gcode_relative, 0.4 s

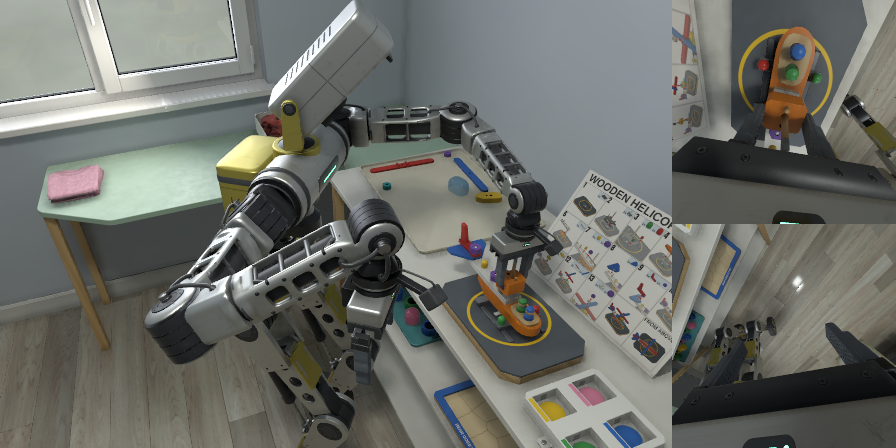R 331 -399 340, 0 0 -100, 0 -100 0, 110. L 519 64 142, 0 0 -100, -78 -63 0, 51. Base. Camera 476 -904 917, -30 77 -57, 94 34 -4

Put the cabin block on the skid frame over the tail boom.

T2 G91 G1 X-0.1 Y0.0 Z-9.3 A0.0 B0.0 C0.0 S41.4
